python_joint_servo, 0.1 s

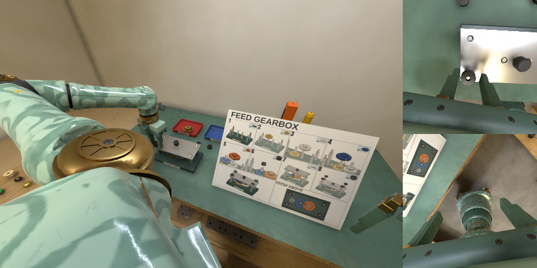R joints 123 18 -96 107 -101 102 -126, 411 -26 249, 0 0 -100, 0 -100 0, 110. L joints 87 128 -95 119 114 -86 -135, 180 582 95, -1 1 -100, 49 -87 -1, 38. Torso joints 277. Base. Head 62 39. Camera 132 76 523, 37 69 -63, 88 -47 0
right.servo_j([2.149, 0.319, -1.682, 1.862, -1.755, 1.789, -2.193])
right.gripper.move(0.110)
left.servo_j([1.517, 2.239, -1.667, 2.073, 1.993, -1.503, -2.359])
left.gripper.move(0.038)
torso.move(0.277)
base.move(0.000, 0.000, 0.000)
head.move(1.082, 0.677)

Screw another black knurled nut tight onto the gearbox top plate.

right.servo_j([2.149, 0.320, -1.682, 1.863, -1.755, 1.789, -2.193])
left.servo_j([1.500, 2.250, -1.626, 2.077, 2.027, -1.528, -2.358])
base.move(0.000, 0.000, 0.001)
